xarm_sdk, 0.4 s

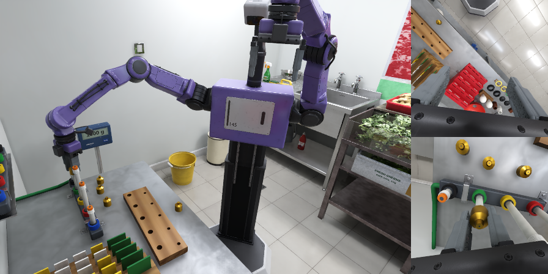R 479 -617 151, 0 0 -100, 24 97 0, 29. L 459 74 582, 0 0 -100, 0 100 0, 94. Base. Camera 1106 76 704, -87 -23 -44, -28 96 4
right.set_servo_cartesian([479.3, -617.3, 151.3, 180.0, -0.2, 166.1])
right.set_gripper_position(262)
left.set_servo_cartesian([458.6, 73.5, 581.5, 180.0, 0.1, -180.0])
left.set_gripper_position(850)
base.move(0.0, 0.0, 0.0)

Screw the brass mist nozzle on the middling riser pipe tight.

right.set_servo_cartesian([480.3, -617.4, 150.9, 179.9, -0.2, 112.0])
right.set_gripper_position(173)
left.set_servo_cartesian([459.5, 73.4, 581.2, 180.0, 0.0, -180.0])
